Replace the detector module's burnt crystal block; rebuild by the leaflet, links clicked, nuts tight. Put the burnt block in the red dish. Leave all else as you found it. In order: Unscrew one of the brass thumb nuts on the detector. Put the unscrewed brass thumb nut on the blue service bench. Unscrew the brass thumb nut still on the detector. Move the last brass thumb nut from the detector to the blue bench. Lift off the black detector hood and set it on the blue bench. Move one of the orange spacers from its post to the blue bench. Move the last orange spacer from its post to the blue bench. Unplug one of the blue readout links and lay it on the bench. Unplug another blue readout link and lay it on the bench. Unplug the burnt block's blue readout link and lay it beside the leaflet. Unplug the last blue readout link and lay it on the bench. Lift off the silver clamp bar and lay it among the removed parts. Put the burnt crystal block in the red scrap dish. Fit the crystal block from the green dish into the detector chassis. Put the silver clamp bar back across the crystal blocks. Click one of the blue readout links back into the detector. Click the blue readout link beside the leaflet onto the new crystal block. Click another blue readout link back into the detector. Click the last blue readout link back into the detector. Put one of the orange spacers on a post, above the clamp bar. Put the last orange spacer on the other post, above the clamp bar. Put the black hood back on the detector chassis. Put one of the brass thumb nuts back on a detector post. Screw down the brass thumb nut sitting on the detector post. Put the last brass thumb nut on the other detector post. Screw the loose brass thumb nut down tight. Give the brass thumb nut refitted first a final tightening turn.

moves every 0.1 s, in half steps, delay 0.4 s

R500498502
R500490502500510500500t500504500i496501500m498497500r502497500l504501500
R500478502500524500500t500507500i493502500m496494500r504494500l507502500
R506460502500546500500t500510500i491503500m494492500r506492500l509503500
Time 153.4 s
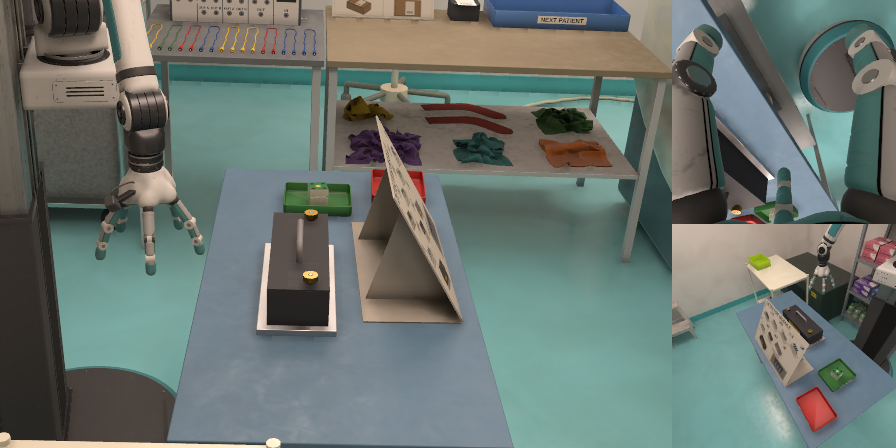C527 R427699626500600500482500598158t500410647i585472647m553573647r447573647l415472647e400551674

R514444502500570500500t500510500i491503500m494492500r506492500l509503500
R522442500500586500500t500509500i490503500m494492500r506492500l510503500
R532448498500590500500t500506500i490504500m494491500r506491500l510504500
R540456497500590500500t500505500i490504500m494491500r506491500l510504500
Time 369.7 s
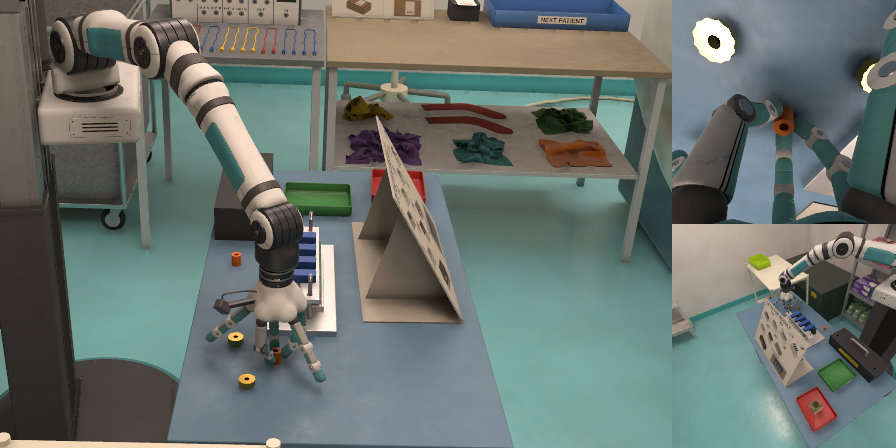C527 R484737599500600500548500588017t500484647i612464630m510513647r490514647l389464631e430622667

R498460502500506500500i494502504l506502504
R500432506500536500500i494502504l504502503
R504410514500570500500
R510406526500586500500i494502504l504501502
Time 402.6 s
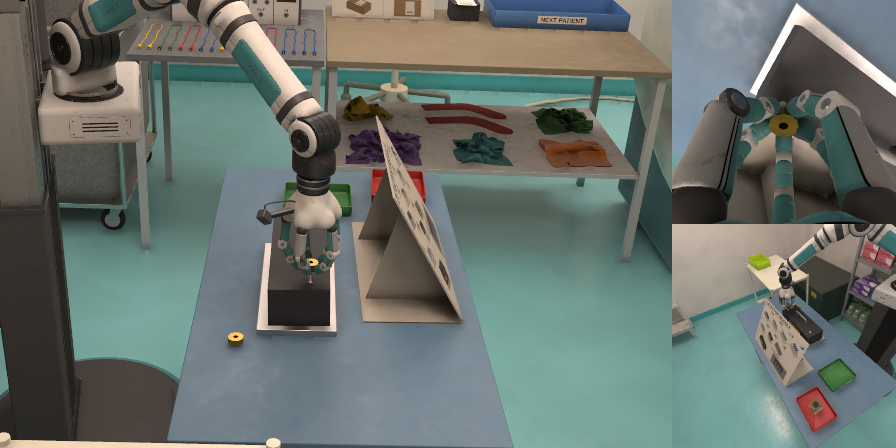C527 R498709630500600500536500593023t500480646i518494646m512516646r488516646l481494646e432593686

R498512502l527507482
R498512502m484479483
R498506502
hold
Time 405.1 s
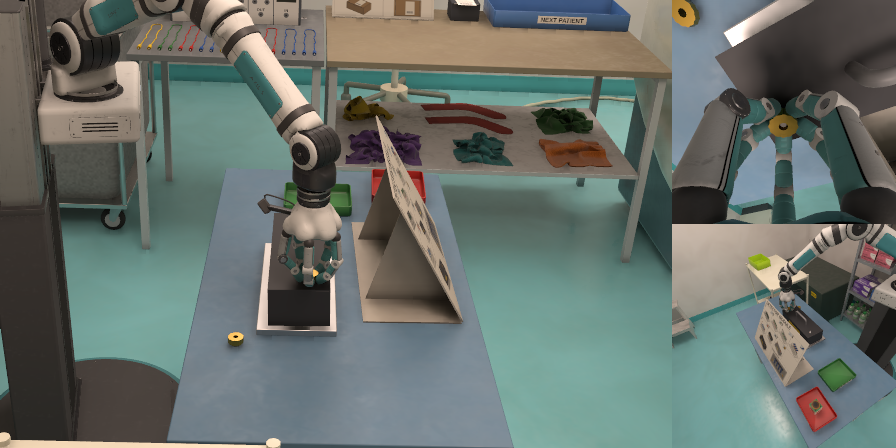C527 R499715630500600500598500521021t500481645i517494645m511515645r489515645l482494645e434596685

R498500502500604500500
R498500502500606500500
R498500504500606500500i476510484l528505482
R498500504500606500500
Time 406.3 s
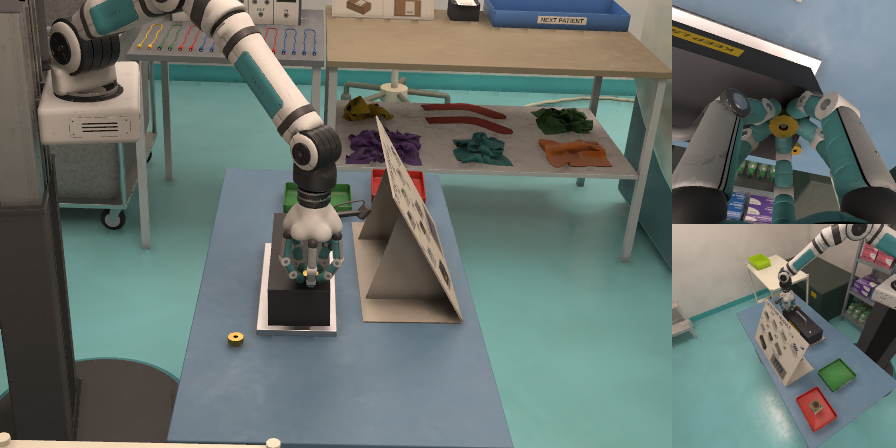C527 R499715630499600500443500418021t500482645i517495645m511515645r489515645l482494645e434596685

R498500504500606500500
R498500504500578500500
R498500504500534500500
hold
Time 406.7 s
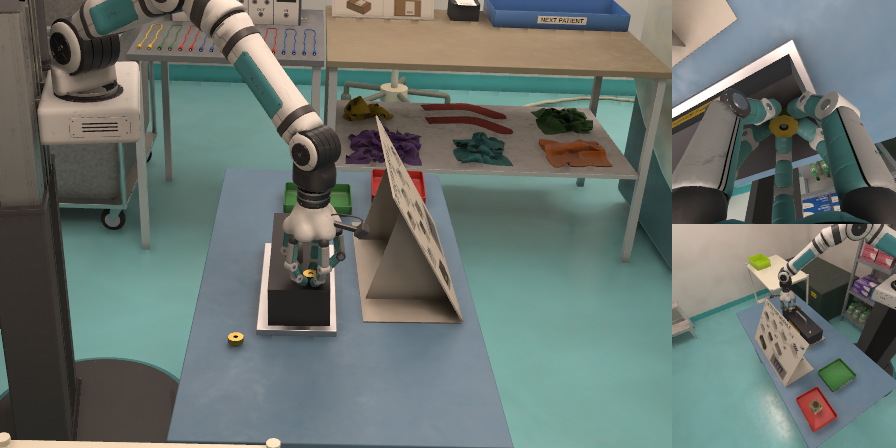C527 R499715630500600500401500484021t500482645i517495645m511515645r489515645l482494645e434596685

hold
Rt500513493i482506489m488485489r512485489l520504488
Rt500504498i494502497m496495497r504495497l506501497
Rt500499500i501500500m500501500r500501500l499500500
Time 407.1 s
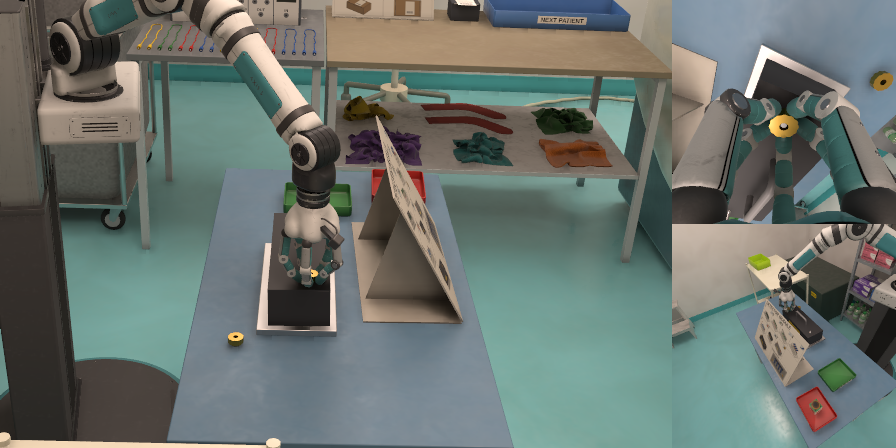C527 R499715630500600500412500547021t500482645i517494645m511515645r489515645l482494645e434596685

R498502504500492500500
R498502502500454500500t500499500m500500499r499500500
R498500502500414500500i500500499m500500499r499500500l499500500
R498498502500398500500t500497500i502499500m502502500r498502500l497499500
R498496502500396500500t500497500i502498500m502502500r499503500l497499500
R498496502500396500500t500497500i501498500
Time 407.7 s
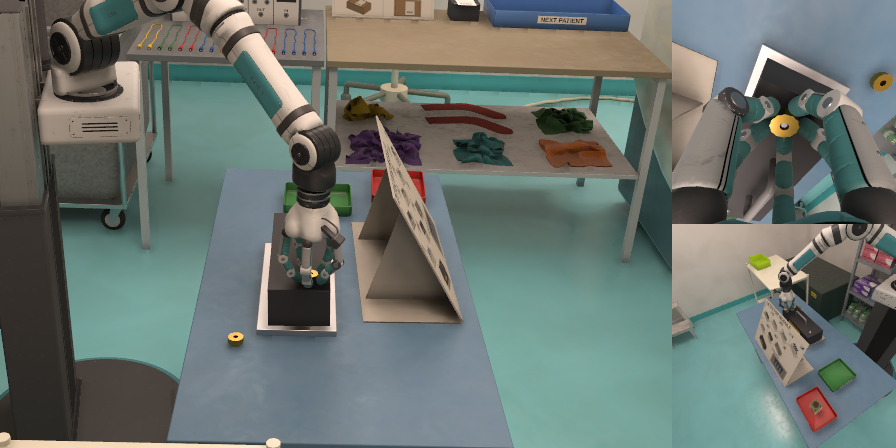C527 R499715630500600500409500541025t500479646i520494646m512517646r488517646l481494646e434596685

R498496502500396500500
R498496502502396500500t500499500i502499500m501501500r499501500l498499500
R498496502502396500500t500499501m501501501r499501501l498499501
R496498500500394498500t500498501i502500501m501502501
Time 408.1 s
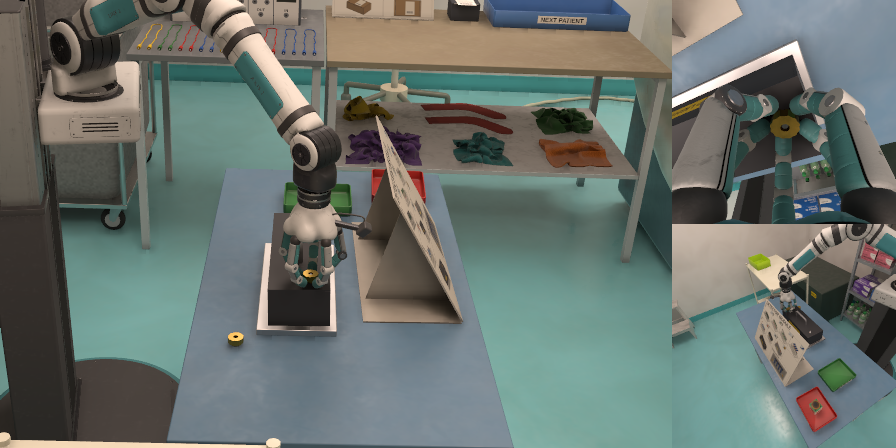C527 R499715630500600500403500476029t500477646i521494646m514519646r486518646l479493646e434596685

R496496500500394498500i502500501r499501501
R498496502500396500500r500501500
R498496502500396500500
R498498502500396500500
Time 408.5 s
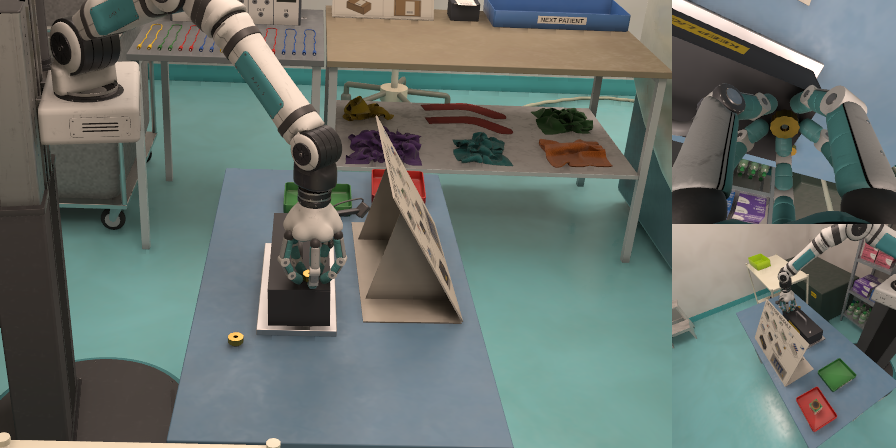C527 R499715630499600500450500413033t500476646i523492646m515520646r485519646l477492646e434596685

R498498500500396500500
R498496502500396500500
R498496502500396500500
R498496502500398500500
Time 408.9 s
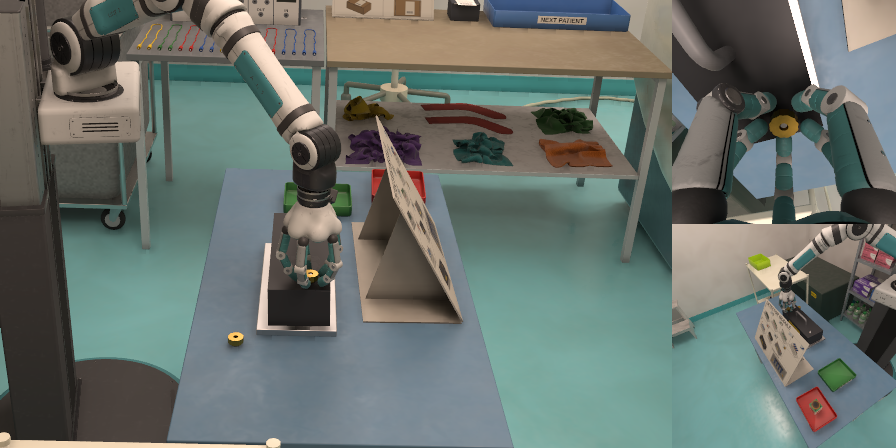C527 R499715630500600500529500404035t500474647i524492647m515521647r485521647l476492647e434596685

R498498502500400500500
R498496502500400500500
R498496502500400500500
R498496502500400500500
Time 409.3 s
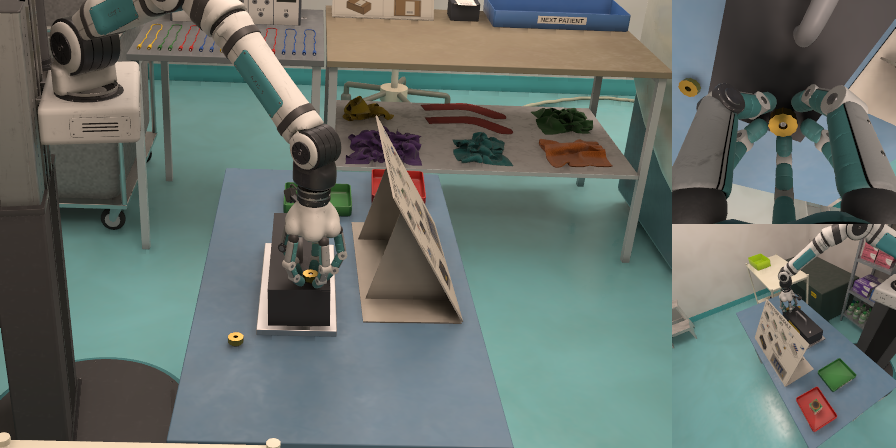C527 R499715630500600500593500463036t500474647i525492647m515521647r485521647l476492647e434596685

R498498500500400498500
R498498500500402498500
R496496502500402500500
R498496502500426500500
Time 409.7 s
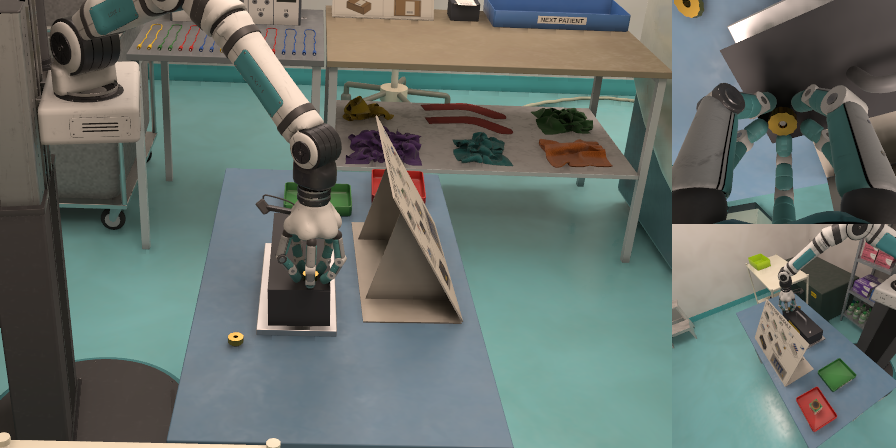C527 R499714630500600500592500538036t500474647i525492647m515521647r485521647l476492647e434595685

R498496502500468500500
hold
hold
Ri499500500r500499500
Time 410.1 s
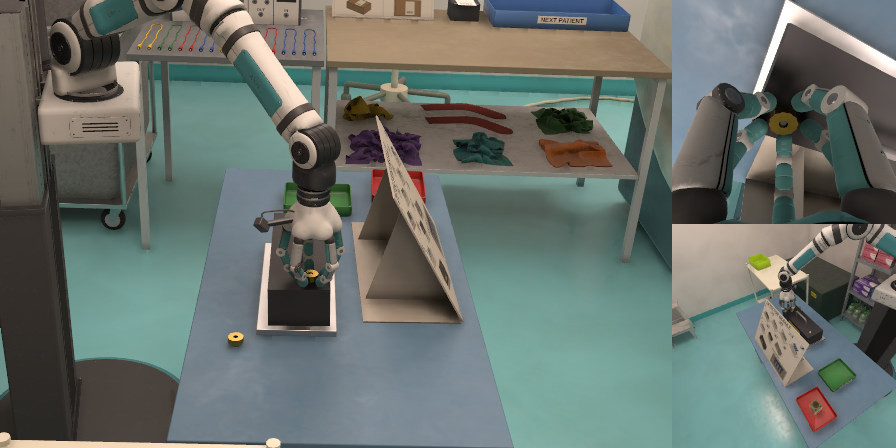C527 R499714630500600500543500590036t500474647i525492647m515521647r485521647l476492647e434595685

Rt500504500i496501500m498497500r502496500l504501500
Rt500507500i493502500m496494500r504494500l507502500
Rt500510500i490503500m494492500r506492500l510503500
Rt500506500i494502500r504495500l505502500
Rt500501499i498501499m499499499r501499499l502501499
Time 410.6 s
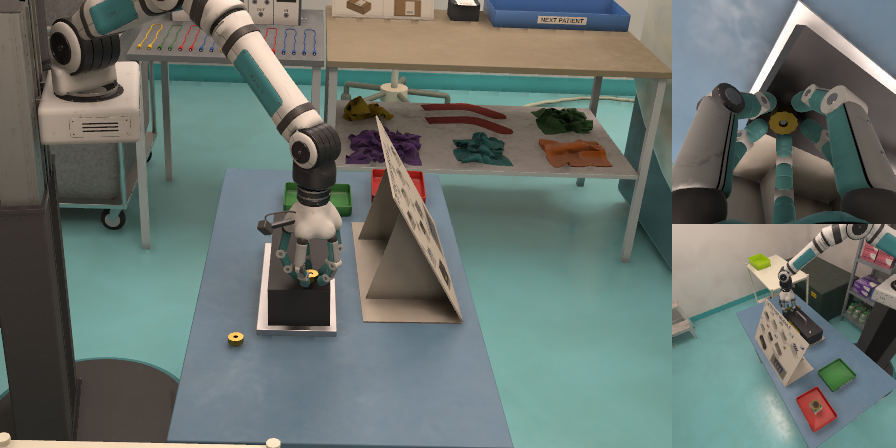C527 R499714630500600500536500593035t500474647i524492647m515521647r485521647l476492647e434595685

R498500502500506500500t500509494i487504492m493490492r508489492l513504492
R498500502500542500500t500517490i477507485m486481485r514481485l523507485
R498498502498580500500t500523486i470509479m482476480r518475479l529509479
R498498502498596500500i471510479r517476480l529508480
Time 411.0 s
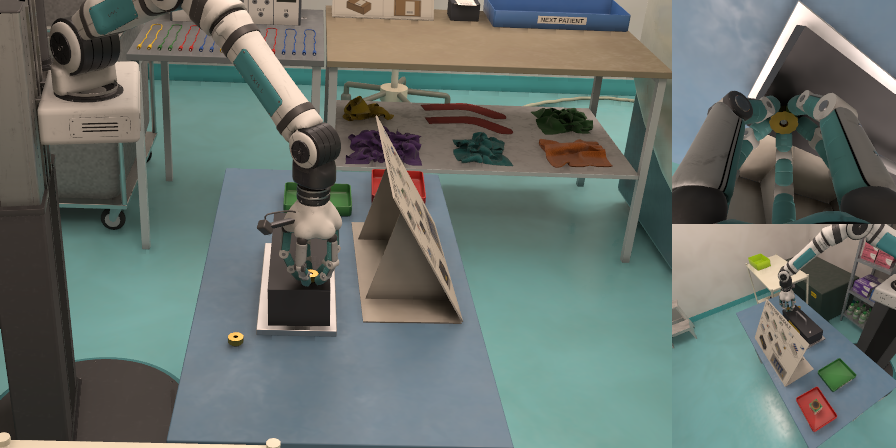C527 R499714630500600500536500593024t500480648i519494648m512516648r488516648l481494648e434595685

R498496502500600498500l529507481
R498496502500600498500t500521488i472511480l529506481
R498496502500600500500
R498496502500600500500
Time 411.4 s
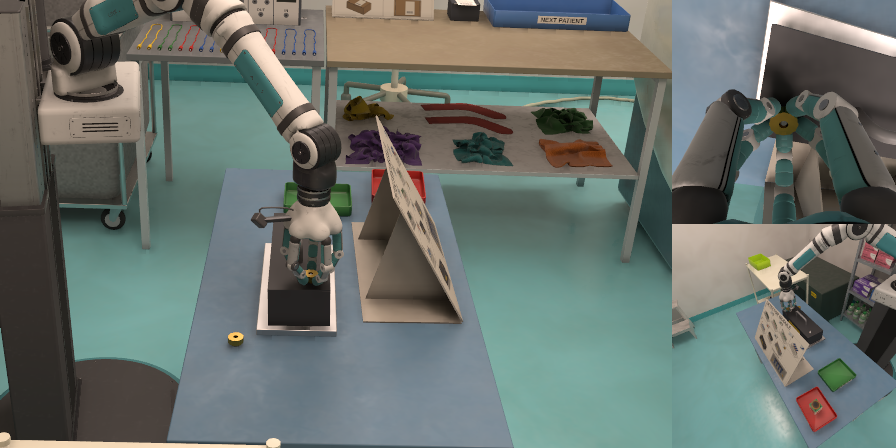C527 R499714630500600500570501571021t500481646i517493647m511514646r490515646l482495646e434595686

R498496502500600500500
R498496502500600500500
R498496502500602500500l529505480
R498496502500604500500
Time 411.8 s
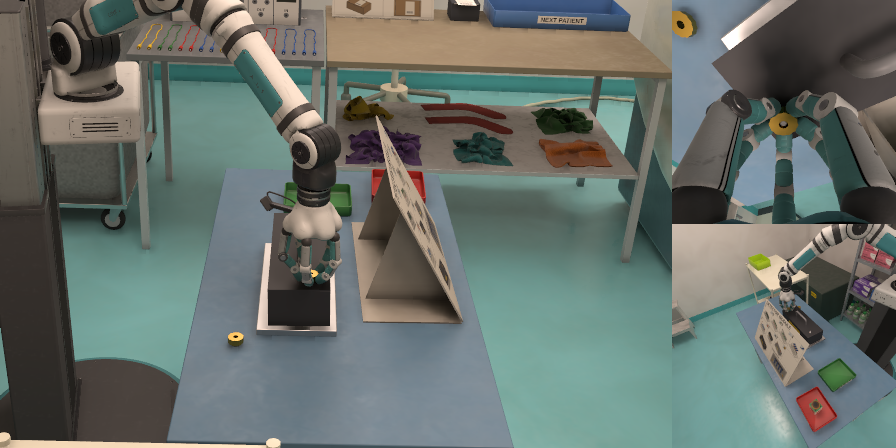C527 R499714630500600500600500502021t500481646i517494646m511514646r489515646l482495646e434595686

R498496502500606498500
R498496504500606498500
R498496504500604500500t500521487i473510480m482478481
R498496504500604500500
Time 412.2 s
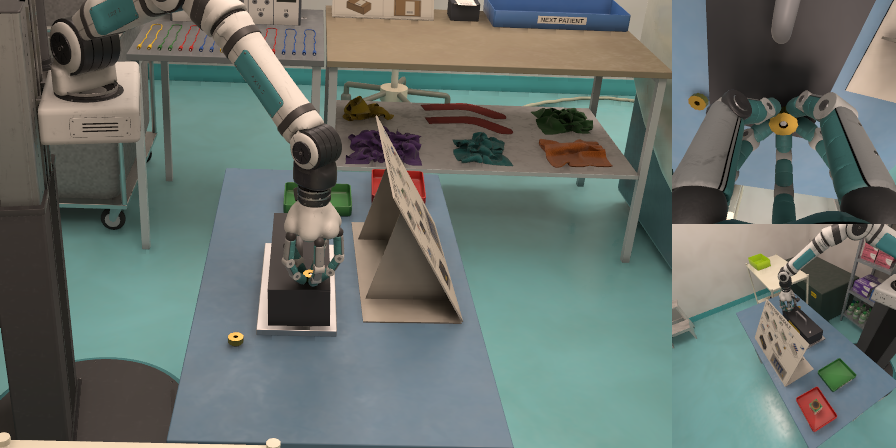C527 R499714630499600500572500431021t500481646i517494646m511514646r489515646l482495646e434596685

R498496504500604500500
R498496502500604500500
R498496502500606500500
R498496504500606500500
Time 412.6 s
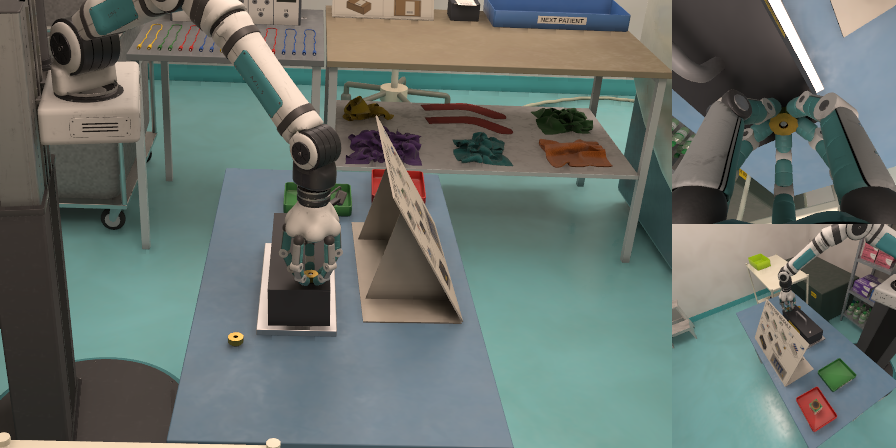C527 R499715630500600500500500400021t500481646i517495646m511515646r489515646l482495646e434596685

R498496504500604500500
R498496504500604500500
R498496504498604500500
R498496504498604500500m481478481r517476480l530504480
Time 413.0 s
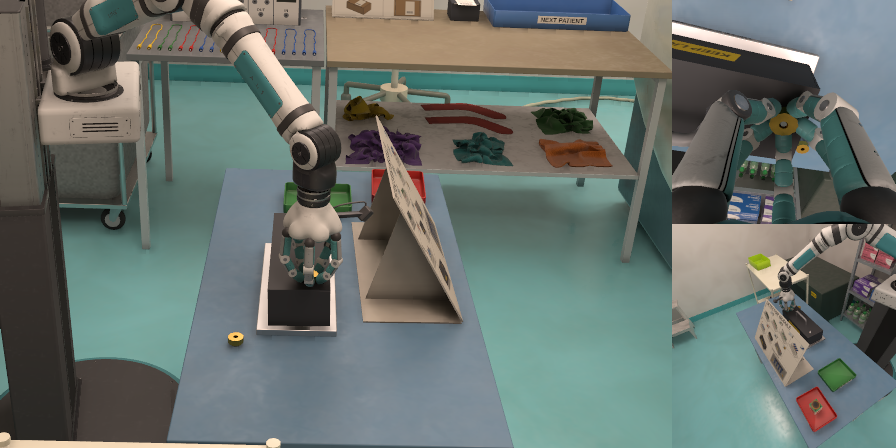C527 R499715630500600500428500431021t500481646i517495646m511515646r489515646l482495646e434596685

R500496504500604500500
R500496502500578500500
R500496502500534500500
hold
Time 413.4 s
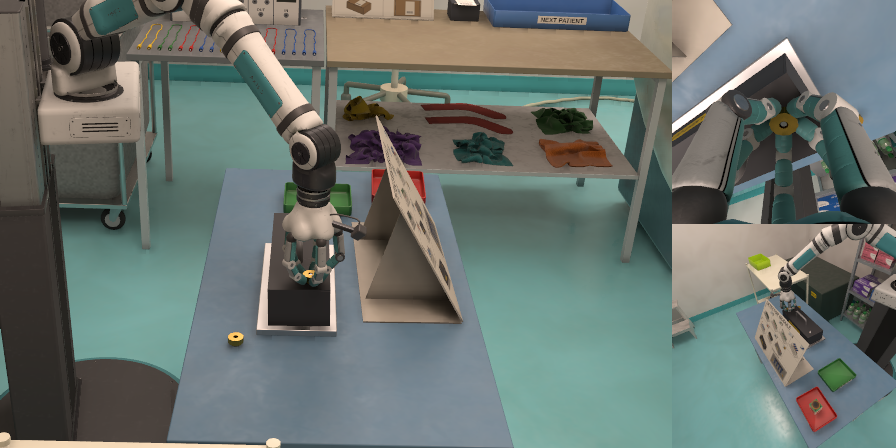C527 R499715630500600500400500504021t500481646i517495646m511515646r489515646l482495646e434596685

hold
Rt500515492i480507487m488483488r513482487l522504487
Rt500504498i494502497m496495497r504494497l507501497
Rt500499500i501500500m501500500r499500500l500499500
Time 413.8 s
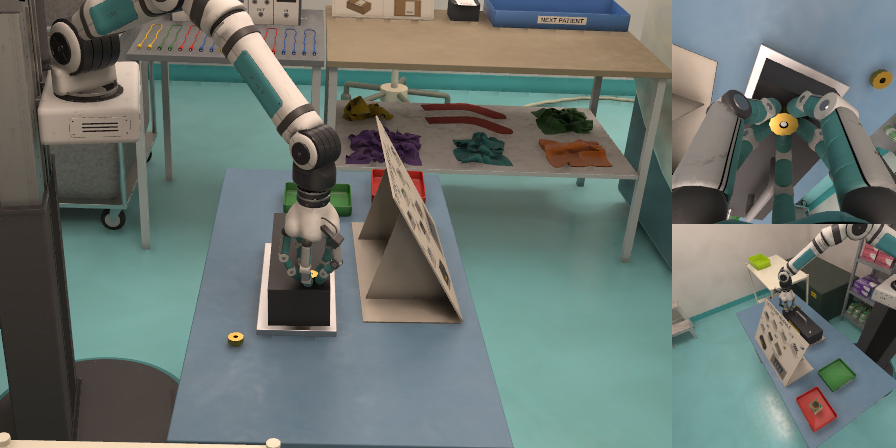C527 R499715630500600500412499548021t500481646i517495646m510516646r489515646l482494646e434596685

R498498502500492498500l499500500
R498498502500454498500t500499499m499500499r500500499
R498498502500414500500i500500499m499500499r500500499l499500499
R498498502500398500500t500497499i502498499m501502499r499503499l497499499
R498498502500396500500t500495500i505497499m504504499r497506499l494498499
R498496502500396500500i505497500m505504500r497506500l495498500
R498496502500396500500t500498501i503499501r498503501
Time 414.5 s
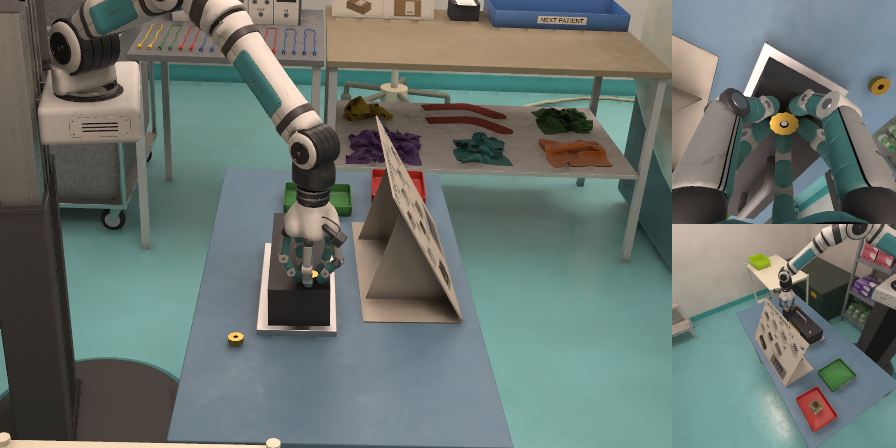C527 R499714630500600500406500534025t500479647i520495647m512517647r487516647l481494647e434595685

R498498502500396498500m501501501
R498498502500396498500l500500501
R496496500500396500500
R498496500500394500500m500499500
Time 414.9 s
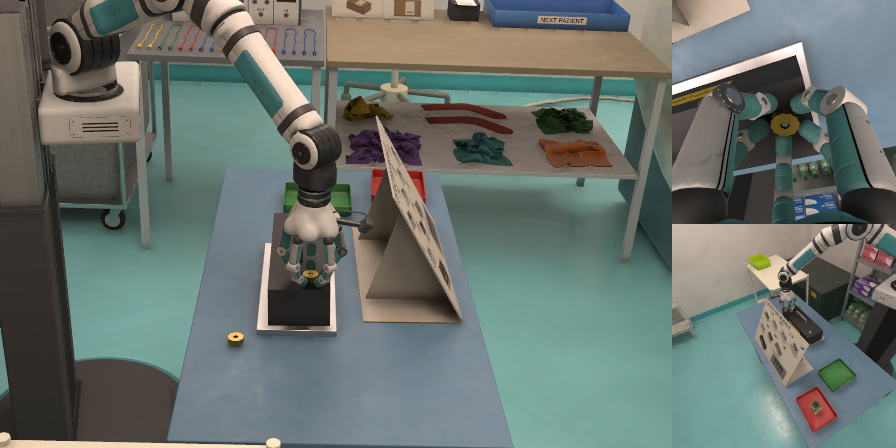C527 R499715630499600500410500457034t500475646i524492646m514521646r485520646l476493646e434596685

R498498502500394500500
R498498502500396500500
R498498502500396500500
R498498502500396500500
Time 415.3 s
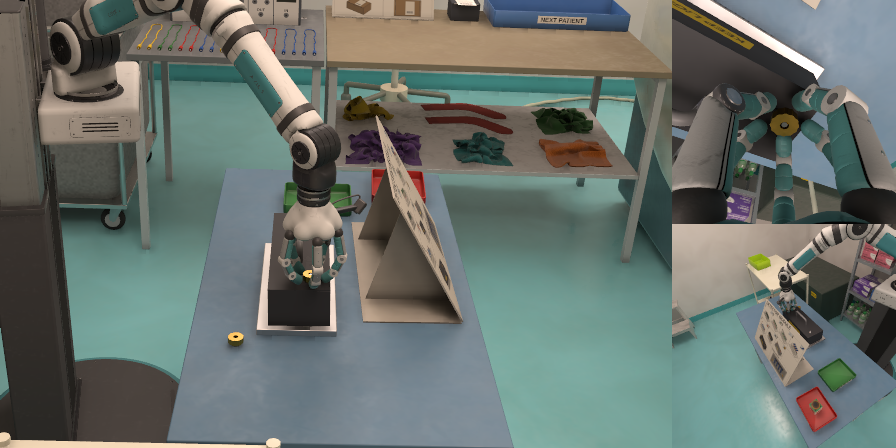C527 R499714630500600500459500409036t500474647i525492647m515522646r484521647l475492646e434595685

R498498502500396500500
R498496502500396500500
R498496500500398500500
R498496500500400500500
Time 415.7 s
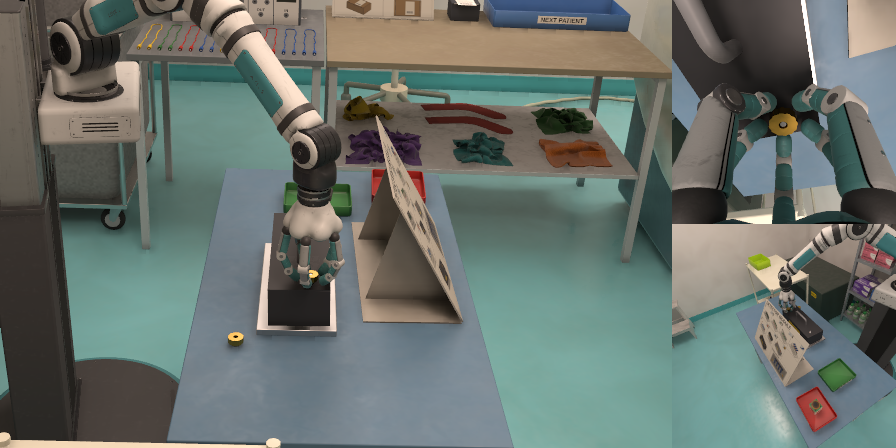C527 R499714630500600500538500408036t500474647i525492647m516521646r484521647l475492647e434595685

R496498502500400500500
R496498502500400500500
R498498502500400500500
R498496502500402500500
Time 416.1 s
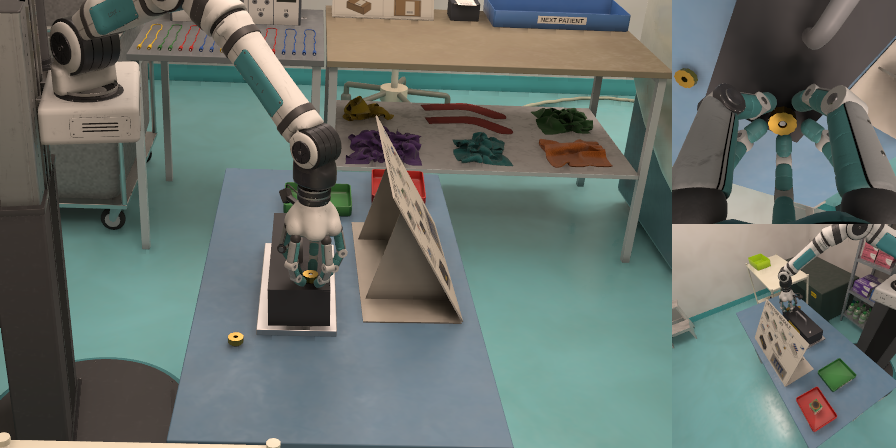C527 R499714630500600500593500463036t500474647i525492647m516521646r484521647l475492647e434595685

R498496502500402500500
R498498502500400498500
R498498502500426498500
R498496500500468500500
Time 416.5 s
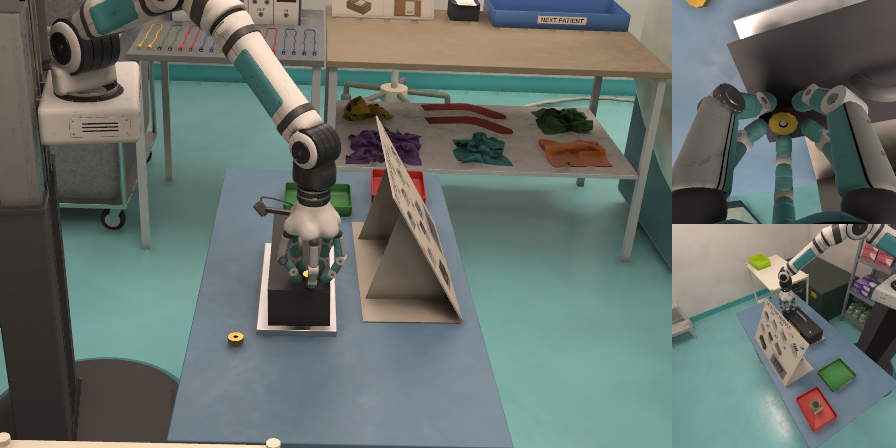C527 R499714630500600500588500547036t500474647i525492647m516521646r484521647l475492647e434595685

hold
R498498502
Ri499500500l501500500
Rt500504500i495501500m498497500r503497500l504501500
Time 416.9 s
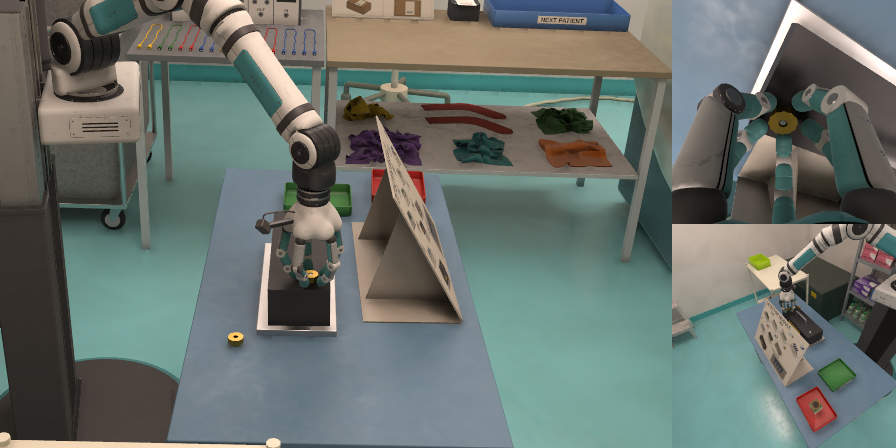C527 R499714630500600500538500592036t500474647i525492647m516521646r484521647l475492647e434595685

Rt500508500i492502500m496494500r505494500l507502500
Rt500510500i490503500m494492500r506491500l510503500
Rt500501500i494502500m493491500r503495500l506502500
Ri499500499m498498500l501500499
Rt500511494i486504491m493490492r508489492l513504492
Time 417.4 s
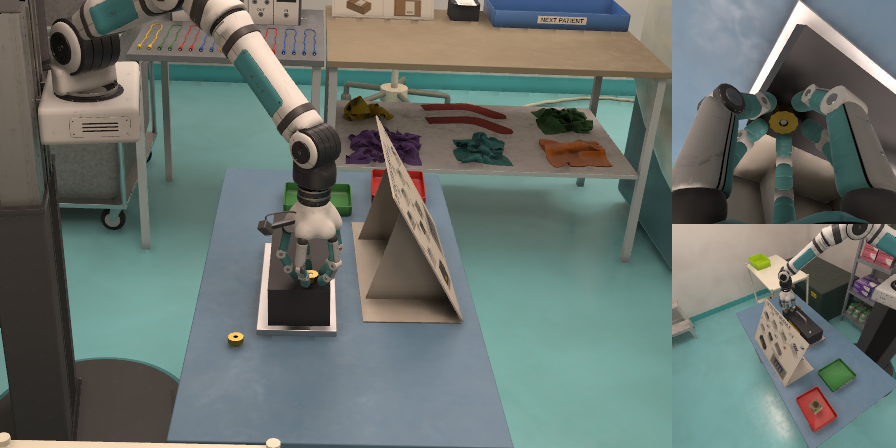C527 R499714630500600500536500593036t500475647i525492647m516521646r484521647l476492647e434595685

R498500502500526500500t500520489i476508484m487482485r514481485l523508484
R498498500498568500500t500525486i469510479m483477480r518476480l530510479
R498496502498594500500
R498496502500600498500m481479481l529506481
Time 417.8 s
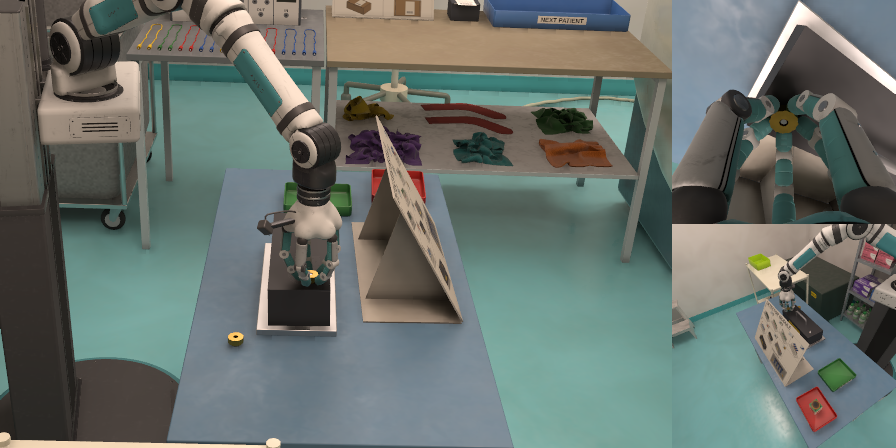C527 R499714630500600500536500593025t500478648i519494649m512516648r488516648l481494648e434595685

R498496502500600498500t500522487i471511480r516476480
R498496502500598500500l529505481
R498496502500598500500
R498496502500600500500
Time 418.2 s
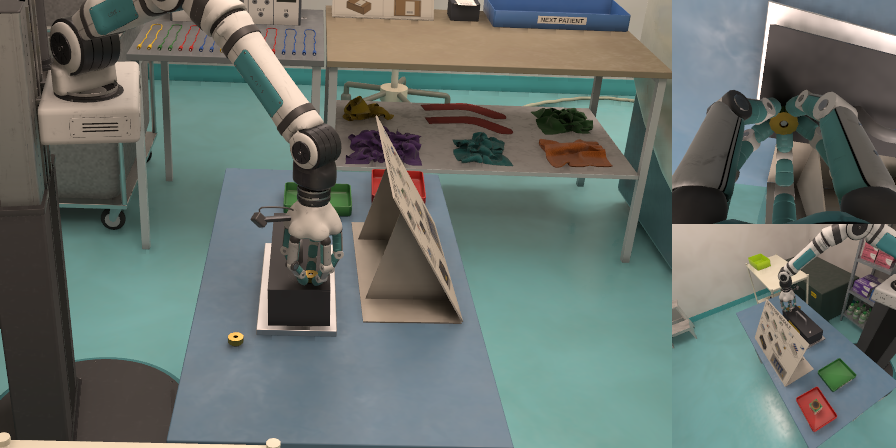C527 R499714630500600500572501569021t500481647i517493647m512514646r490515646l482496646e434595686

R498496502500602500500
R498496502500602500500i472510480l530505480
R498496502500604500500
R498496502500604500500
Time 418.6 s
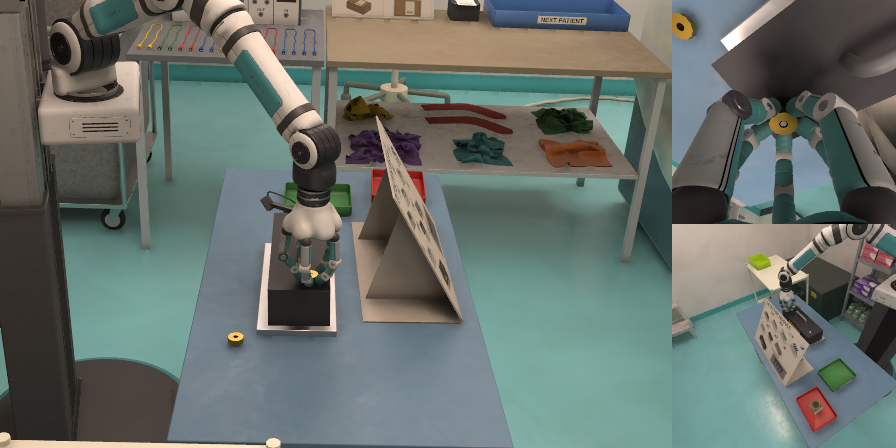C527 R499714630500600500600500500021t500481647i517494647m512514646r489515646l482495646e434595686

R498496502500604498500
R498496502500604498500
R498496502500606500500
R498496502500606500500
